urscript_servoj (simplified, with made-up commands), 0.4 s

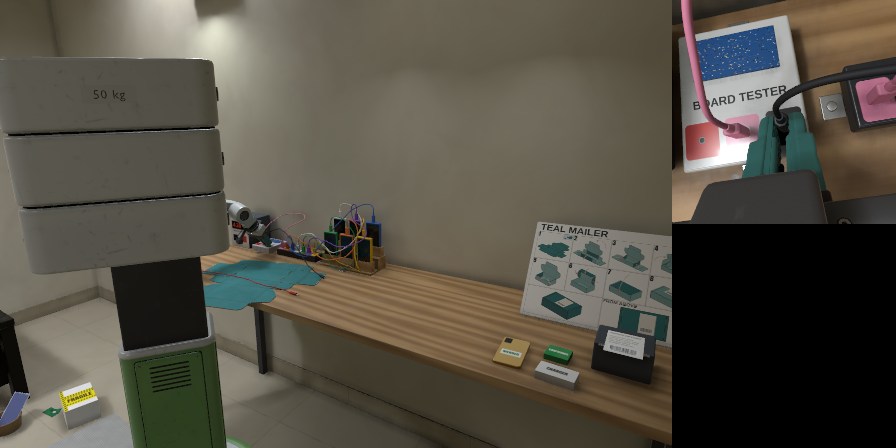R joints -9 79 106 70 -73 -31 -16, 893 -383 49, 38 -53 -76, -81 -58 0, 10. Torso joints 400. Base. Camera -1078 -88 626, 92 -30 -25, -31 -95 -3
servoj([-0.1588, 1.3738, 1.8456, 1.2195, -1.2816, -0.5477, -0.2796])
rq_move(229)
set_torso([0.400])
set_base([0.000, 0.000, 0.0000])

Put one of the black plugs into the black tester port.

servoj([-0.1526, 1.3748, 1.8448, 1.2083, -1.3003, -0.5654, -0.2644])
rq_move(188)
set_base([0.000, 0.000, -0.0002])
